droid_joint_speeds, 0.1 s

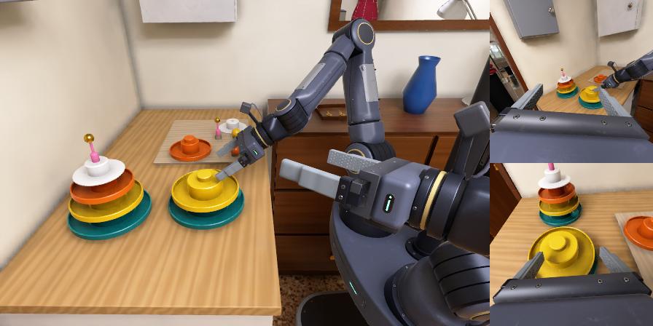R joints 64 11 84 129 78 -36 91, 481 -194 111, 82 -1 -58, -2 -100 -1, 110. L joints -4 -29 -12 121 63 53 71, 356 178 327, 67 -74 -7, -72 -63 -28, 110. Torso joints 344. Base. Camera 476 495 526, -7 -85 -52, -100 9 -1

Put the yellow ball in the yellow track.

[1.44, 0.14, 1.48, 0.05, 0.19, -0.41, -0.12, 0.00, 0.00, 0.00, -0.01, 0.02, 0.01, -0.01, -0.02, 0.00, 0.006, 0.000, 0.000, 0.00]
